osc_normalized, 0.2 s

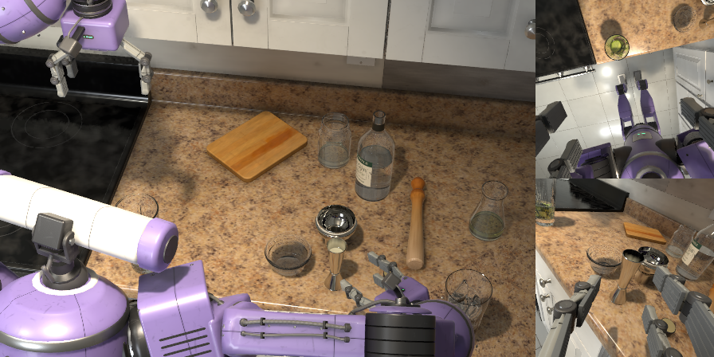R 396 -461 134, 72 60 -35, 66 -75 6, 62. L 413 11 551, 0 0 -100, 0 -100 0, 128. Camera -739 -474 1521, 70 12 -70, 16 -99 -1

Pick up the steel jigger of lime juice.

[-0.009, -0.027, -0.041, 0.052, 0.006, -0.074, 0.04, 0.000, 0.000, 0.000, 0.000, 0.000, 0.000, -1.00]
